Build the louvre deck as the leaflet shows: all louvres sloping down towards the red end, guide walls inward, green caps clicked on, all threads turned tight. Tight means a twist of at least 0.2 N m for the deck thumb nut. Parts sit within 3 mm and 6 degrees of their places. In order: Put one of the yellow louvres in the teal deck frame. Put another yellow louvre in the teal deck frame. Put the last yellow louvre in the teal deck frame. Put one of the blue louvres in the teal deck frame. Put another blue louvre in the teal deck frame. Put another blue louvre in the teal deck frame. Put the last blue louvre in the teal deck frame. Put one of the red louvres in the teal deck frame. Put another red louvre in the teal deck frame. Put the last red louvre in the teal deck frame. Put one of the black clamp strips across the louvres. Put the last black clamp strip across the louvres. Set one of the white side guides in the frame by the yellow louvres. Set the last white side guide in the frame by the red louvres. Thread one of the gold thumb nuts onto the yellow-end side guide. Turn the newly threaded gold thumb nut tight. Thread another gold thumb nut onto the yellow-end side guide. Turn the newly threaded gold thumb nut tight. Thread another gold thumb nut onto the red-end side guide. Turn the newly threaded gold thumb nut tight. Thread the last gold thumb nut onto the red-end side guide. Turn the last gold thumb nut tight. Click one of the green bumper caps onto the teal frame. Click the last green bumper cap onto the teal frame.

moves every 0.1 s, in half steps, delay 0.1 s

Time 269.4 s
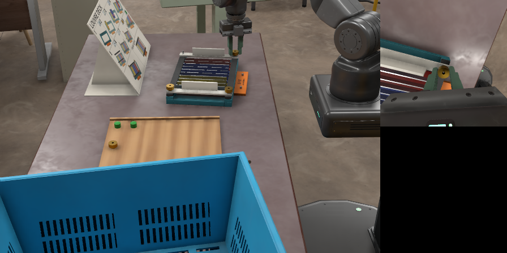C532 R541729738500600500599500513024e566596688

R500500500500616500500
R502500501500616500500
R502500501500616500500
R500500500500616500500
R500500500500616500500
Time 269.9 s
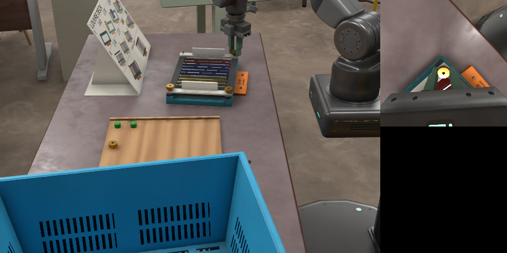C532 R541729738500600500561500421024e566596688

R500500500500616500500
R500500500500616500500
R500500500500616500500
R500500500500608500500
R500500500500570500500
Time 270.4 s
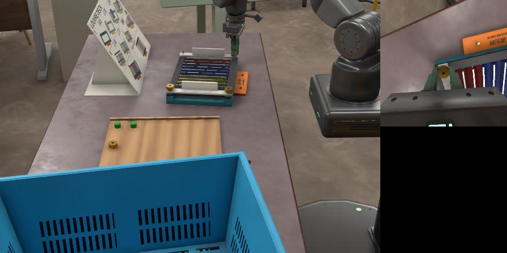C532 R541729738500600500463500407024e566596688

hold
hold
hold
R500500500500502500510
R500500500500502500509
hold
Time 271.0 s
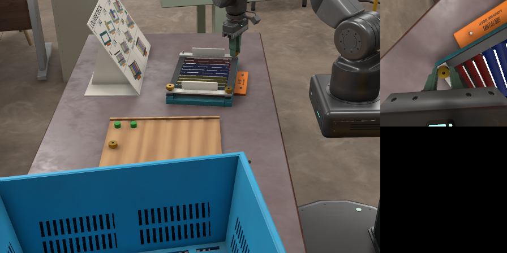C532 R541729738500600500444500417024e566596688

hold
R504498498500474500500
R504498498500430500500
R501498498500398500500
R501498498500388500500
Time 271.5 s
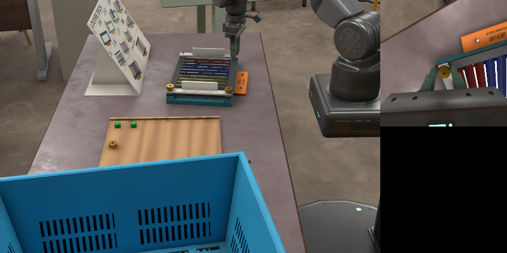C532 R541729739500600500474500404033e566596689

R501498498500386500500
R502498497500386500500
R501498498500386500500
R501498498500386500500
R501498498500386500500
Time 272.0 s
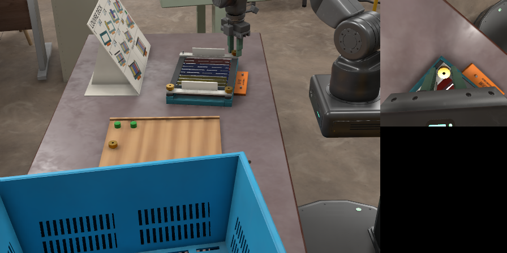C532 R541729738500600500570500429033e566596688

R501498498500386500500
R501498498500386500500
R501498498500386500500
R501498498500386500500
R501498498500386500500
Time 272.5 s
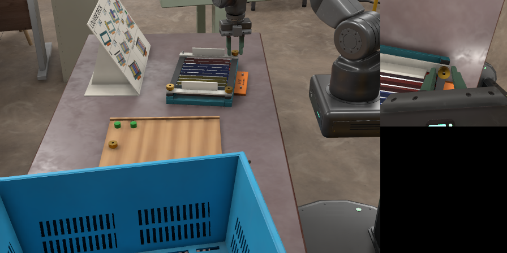C532 R541729738500600500599500515033e566596688

R503498500500386500500
R503498500500386500500
R501498498500386500500
R502498497500386500500
R502498497500386500500
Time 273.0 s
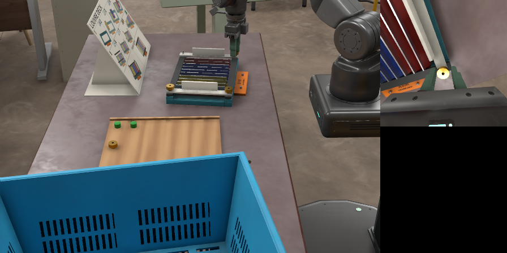C532 R541729739500600500527500596033e566596689

R501498498500386500500
R501498498500386500500
R501500498500384500500
R501500498502384501500
R501498498502386501500
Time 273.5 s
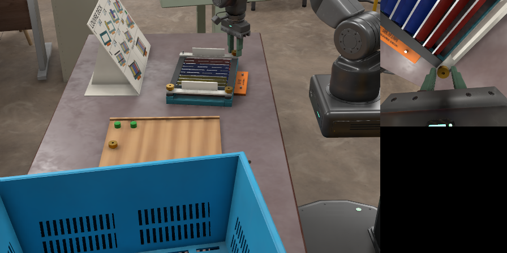C532 R541729738500600500429500571033e566596689

R501498498500386500500
R501498498500386500500
R501498498500412500500
R503498500500456500500
R501498498
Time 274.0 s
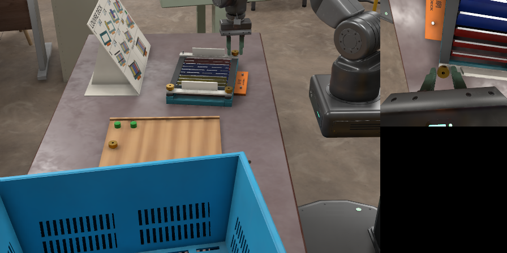C532 R541729738500600500401500488033e566596689

hold
R502498497500500500467
hold
hold
hold
hold
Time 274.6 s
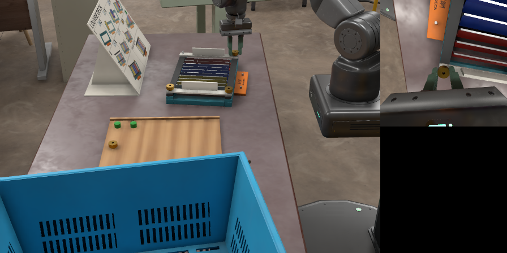C532 R541729738500600500401500486025e566596689

hold
R501498498502526501500
R501498498502570501500
R501498498500602500500
R501498498500612500500
R500498500500614500500
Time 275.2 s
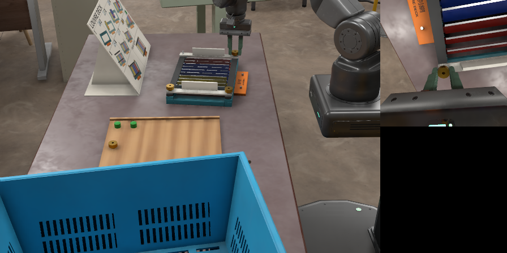C532 R541729738500600500404500529024e566596688

R500498500500614500500
R500498500500614500500
R500498500500614500500
R500498500500614500500
R500498500500614500500
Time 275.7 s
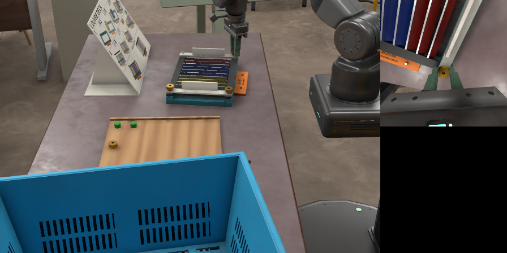C532 R541729738500600500477500597024e566596688

R500498500500614500500
R500498500500616500500
R500498500502616501500
R500498500502614501500
R500498500500614500500
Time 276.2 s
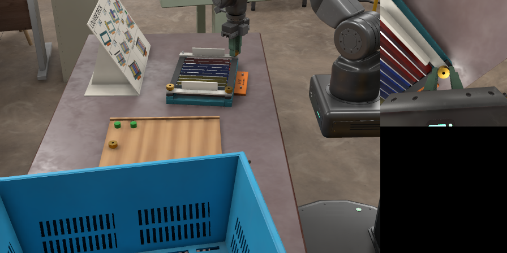C532 R541729738500600500573500568024e566596688

R500498500500614500500
R500498500500614500500
R502498501500614500500
R502498501500614500500
R502498501500614500500
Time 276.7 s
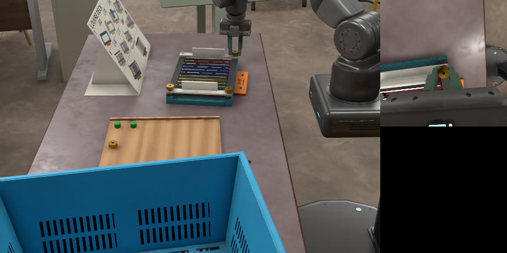C532 R541729738500600499596500471024e566597689

R502498501501614498500
R502498501500614500500
R502498501500614500500
R502500501500614500500
R502500501500614500500
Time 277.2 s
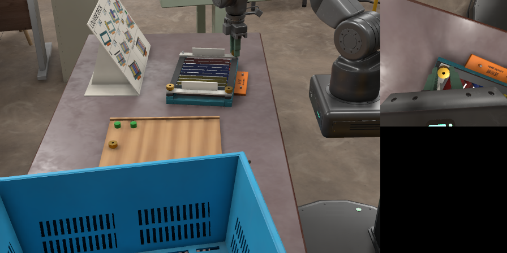C532 R541730738500600500523500403024e566597689

R502500501500616500500
R502500501500590500500
R501500498500544500500
R501498498500512500500
hold
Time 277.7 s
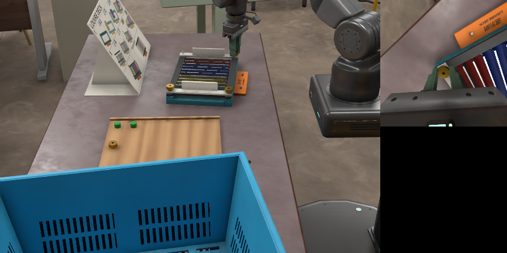C532 R541730738500600500445500417024e566597689

hold
R503498500500500500510
R503498500500500500509
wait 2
R501500498
hold
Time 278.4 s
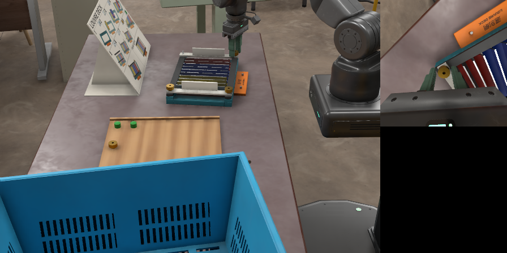C532 R541730738500600500444500417034e566597689

R501498498500474500500
R501498498500430500500
R501498498502398501500
R501498498502388501500
R501498498500386500500
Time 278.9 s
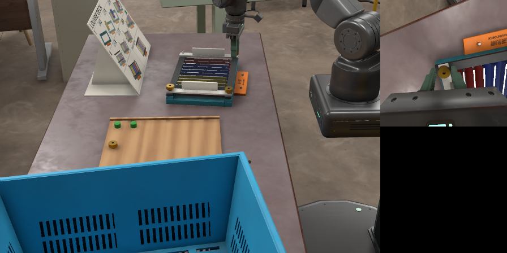C532 R541730738500600500484500401033e566597689

R501498498500386500500
R501498498500386500500
R502498497500386500500
R502498497500386500500
R501498498500386500500
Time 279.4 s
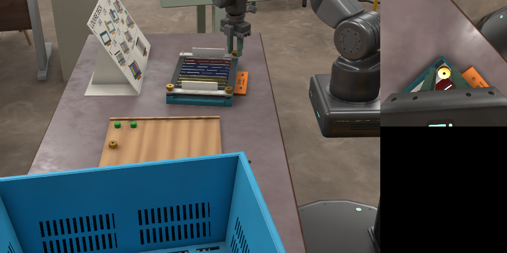C532 R541730738500600500577500437033e566597689

R503498500500386500500
R503498500500386500500
R501498498500386500500
R501498498500386500500
R501498498500386500500
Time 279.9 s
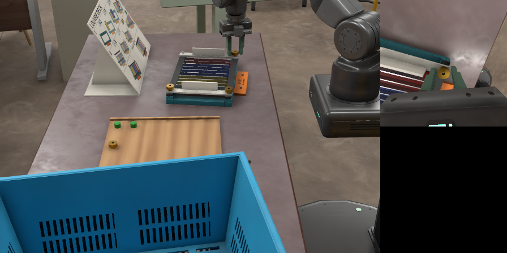C532 R541730738500600500594500535033e566597689

R501500498500386500500
R501498498500386500500
R501498498502386501500
R501498498502386501500
R501498498500386500500
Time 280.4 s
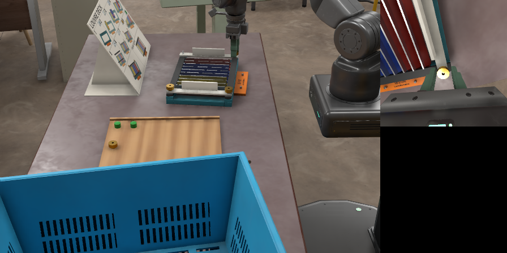C532 R541730738500600500516500599033e566597689

R501498498500386500500
R501498498500386500500
R502498497500386500500
R501498498500386500500
R501498498502386501500
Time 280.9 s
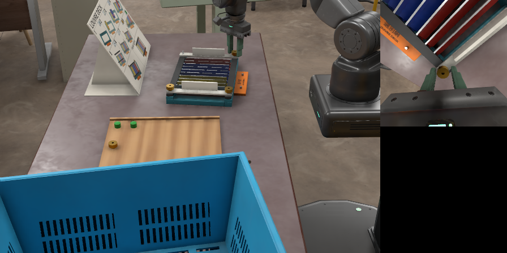C532 R541730738500600500430500571033e566597689

R503498500502386501500
R504498498500410500500
R501498498500454500500
hold
hold
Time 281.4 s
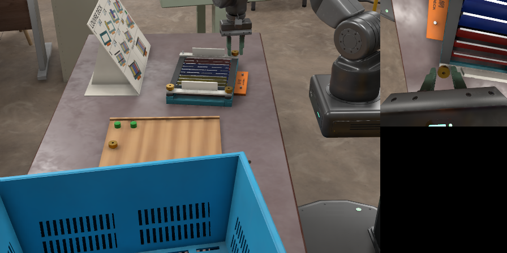C532 R541730738500600500401500486033e566597689

R501498498500502500467
hold
R501500498500500500500
hold
hold
R501498498
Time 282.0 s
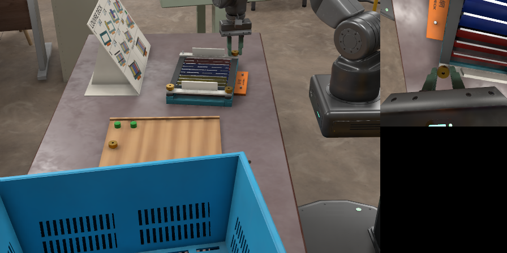C532 R541730738500600500401500486025e566597689

hold
hold
R501498498500526500500
R501498498500570500500
R501498498502602501500
R501498498502612501500
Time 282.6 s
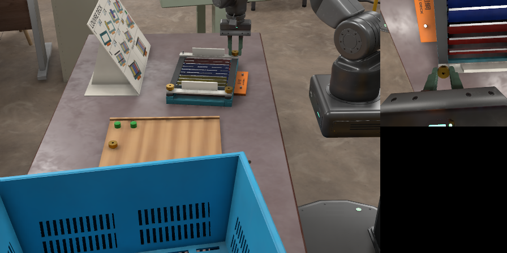C532 R541730738500600500400500509025e566597689

R501498498500614500500
R501498498500614500500
R500498500500614500500
R500498500500614500500
R500498500500614500500
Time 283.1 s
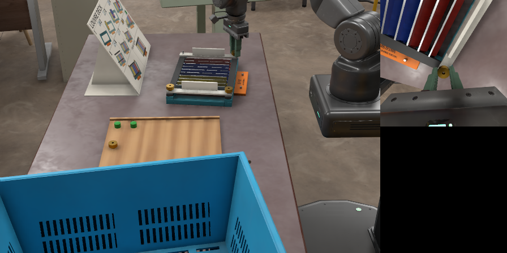C532 R541730738500600500467500594024e566597689

R500498500500614500500
R500498500500614500500
R500498500502614501500
R500498500502614501500
R499498502502614501500
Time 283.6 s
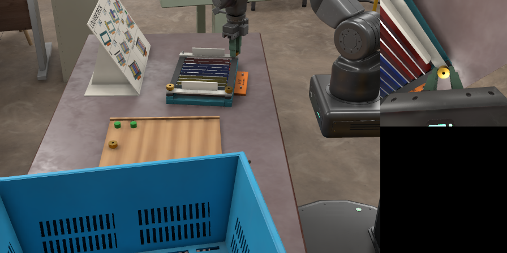C532 R541730738500600500565500576024e566597689

R499498502500614500500
R499498502500616500500
R500498503502616501500
R502498501502614501500
R502498501503614500500
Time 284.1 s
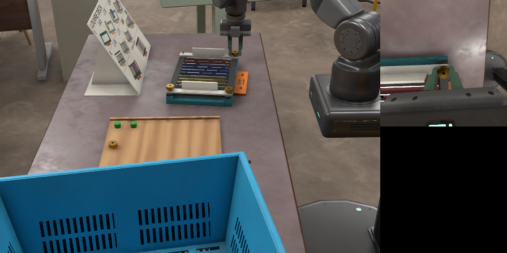C532 R541730738500600499598500481024e566597689

R502498501501614498500
R502498501500614500500
R502498501500614500500
R502498501500614500500
R502498501500614500500
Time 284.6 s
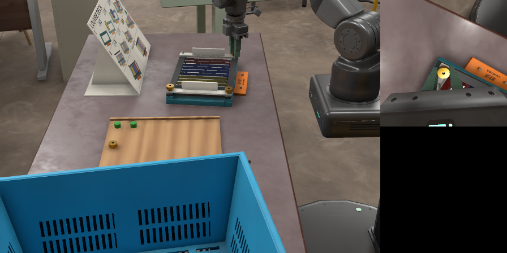C532 R541730738500600499533499406024e566597689

R502498501500614500500
R503498500500614500500
R503498500500590500500
R503498500500546500500
hold
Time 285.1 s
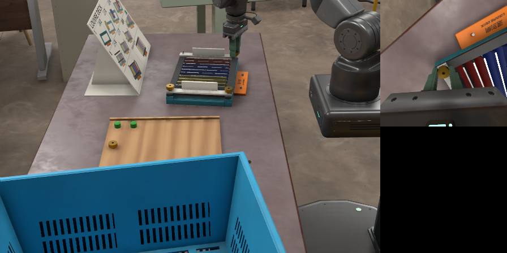C532 R541730738500600500446499416024e566597689

hold
R503498500500500500510
R503498500500500500509
hold
hold
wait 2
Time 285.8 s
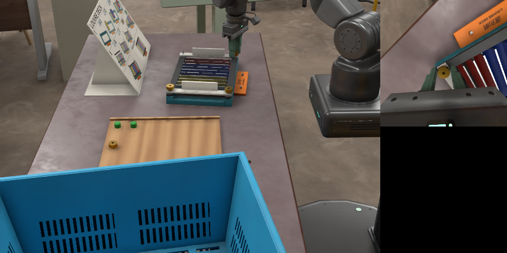C532 R541730738500600500443499418034e566597689

R501498498500492500500
R501498498500456500500
R501498498500416500500
R502498497502396501500
R501498498502394501500
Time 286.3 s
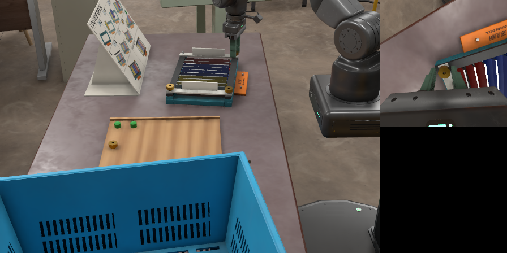C532 R541730739500600499472499404033e566597689

R501498498500394500500
R501498498500392500500
R501498498500392500500
R501498498500394500500
R501498498500394500500
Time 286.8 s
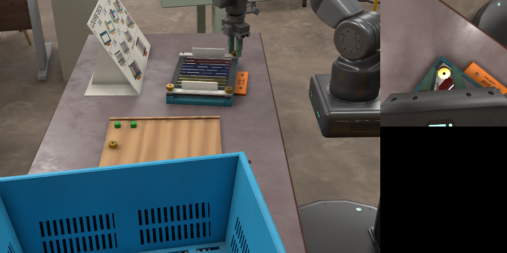C532 R541730739500600500564500423033e566597689

R502498497500394500500
R502498497500392500500
R501498498500392500500
R501498498500394500500
R501498498500394500500
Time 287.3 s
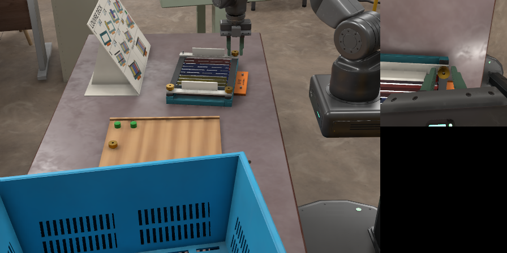C532 R541730738500600500599500511033e566597689

R501498498500392500500
R501498498500392500500
R501498498500394500500
R501498498500394500500
R501498498500392500500
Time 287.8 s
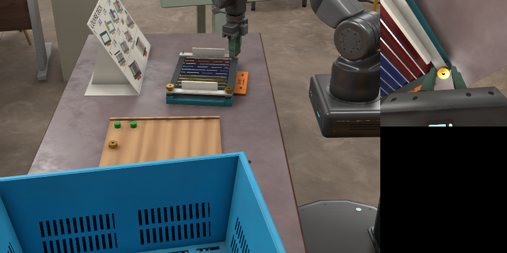C532 R541730738501600500547500588033e566597689

R501498498500400500500
R503498500502436501500
hold
hold
R501498498500500500467
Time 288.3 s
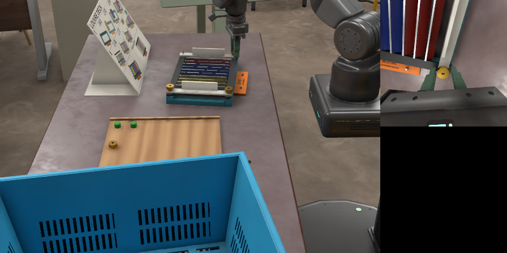C532 R541730739500600501481499598033e566597689

hold
hold
hold
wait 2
R500498500500508500500
R500498500500544500500
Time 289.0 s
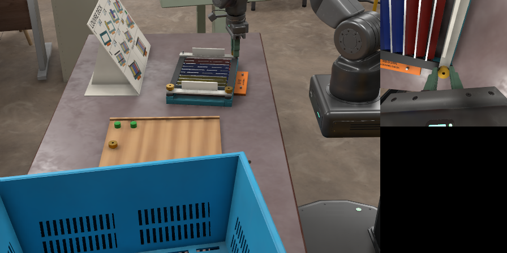C532 R541730738500600500481500598024e566597689

R500498500500584500500
R500498500500606500500
R500498500500610500500
R500498500500610500500
R500498500500610500500
